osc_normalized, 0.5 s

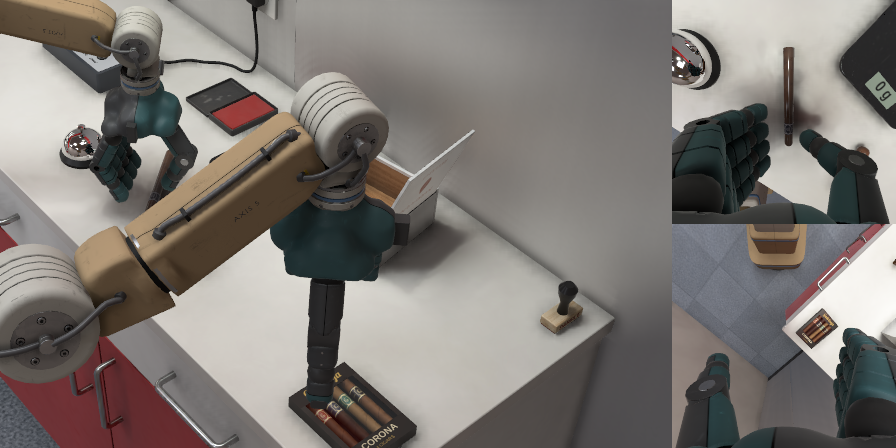R 626 71 350, 0 0 -100, 0 100 0, 156, tips 0 -96 181, 43 93 184, 14 93 184, -14 93 184, -43 93 184. L 302 641 60, -1 0 -100, 100 -5 -1, 44, tips 0 37 180, 43 -33 183, 14 -33 183, -14 -33 183, -43 -33 183. Camera 647 -777 1239, -2 75 -66, 100 6 5

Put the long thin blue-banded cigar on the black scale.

[0.000, 0.000, 0.000, 0.000, 0.000, 0.000, -1.00, 0.000, 0.000, 0.000, 0.000, 0.000, 0.000, 0.000, 0.000, 0.000, 0.000, 0.000, 0.000, 0.000, 0.000, 0.000, 0.019, -0.008, -0.073, 0.000, -0.017, -0.013, 0.58, 0.000, -0.005, 0.000, 0.000, 0.000, 0.000, 0.000, 0.000, 0.000, 0.000, 0.000, 0.000, 0.000, 0.000, 0.000]
